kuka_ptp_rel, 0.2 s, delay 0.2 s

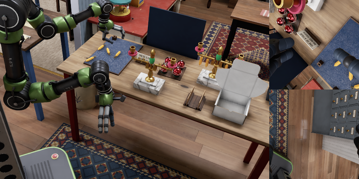R joints 21 -13 128 0 -103 100, 343 -412 287, -17 -61 -77, -51 -62 60, 126, tips 0 -75 146, 12 74 147, -12 74 147. L joints 4 19 87 -5 -109 -29, 649 240 261, 55 -19 -81, -74 35 -58, 63, tips 0 40 139, 12 -38 141, -12 -42 144. Torso joints 800. Base. Camera 53 -1188 1221, 35 67 -66, 91 -42 5

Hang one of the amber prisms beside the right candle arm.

L: PTP_REL {A1 4.90, A2 -1.73, A3 -1.21, A4 10.24, A5 1.98, A6 16.59}
L: GRIP(33.2)
L: SET_thumb({thumb_x 0.0, thumb_y -2.3, thumb_z 0.1})
L: SET_index({index_x 0.0, index_y 2.3, index_z 0.0})
L: SET_middle({middle_x 0.0, middle_y 0.9, middle_z 1.1})
